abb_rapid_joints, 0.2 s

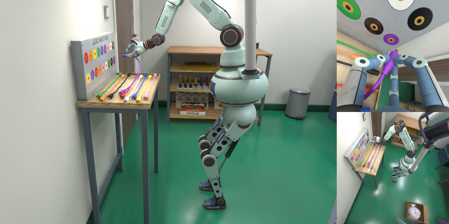R joints 20 35 113 -6 -39 77, 624 -224 977, 86 -26 -44, -13 -95 30, 13, tips 0 -16 146, 8 5 144, -13 12 146. Torso joints 284. Base. Camera 273 1530 1245, 4 -93 -36, -100 -4 1
MoveAbsJ [20.2,34.8,112.9,-6.3,-38.6,76.6], vmax, fine, tool0;
g_MoveTo 13.0;
Set_thumb [0.0,-16.5,146.2];
Set_index [8.3,4.7,143.5];
Set_middle [-13.0,11.6,145.5];
Set_torso [283.8];
Set_base [0.0,0.0,0.0];

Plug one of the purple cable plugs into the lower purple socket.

MoveAbsJ [25.6,37.9,109.4,-30.5,-41.8,88.1], vmax, fine, tool0;
g_MoveTo 12.8;
Set_thumb [0.0,8.5,131.2];
Set_index [-15.3,-9.1,124.5];
Set_middle [14.8,-8.1,122.9];
Set_base [0.1,0.0,0.0];
